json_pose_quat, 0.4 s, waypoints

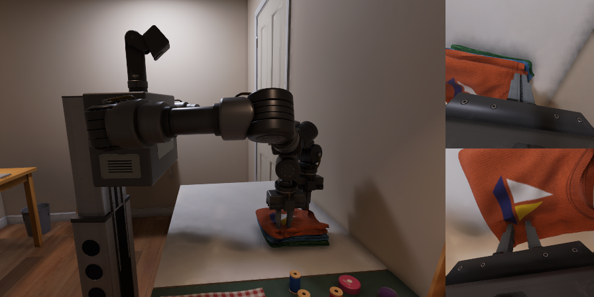R 529 -86 67, -1 12 -99, 99 10 0, 24. L 639 47 72, -4 -6 -100, 99 10 -5, 2. Base. Camera 361 -848 468, -3 98 -18, 100 3 -2
{"right": {"position": [0.529, -0.086, 0.067], "rotation": [0.043, -0.668, -0.742, -0.039], "gripper": 0.024}, "left": {"position": [0.639, 0.047, 0.072], "rotation": [0.004, 0.669, 0.743, -0.036], "gripper": 0.002}, "base": [0.000, 0.000, 0.000]}

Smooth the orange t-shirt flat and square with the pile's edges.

{"right": {"position": [0.530, -0.086, 0.065], "rotation": [0.047, -0.668, -0.741, -0.044]}, "left": {"position": [0.645, 0.054, 0.070], "rotation": [0.007, 0.669, 0.742, -0.025], "gripper": 0.003}}
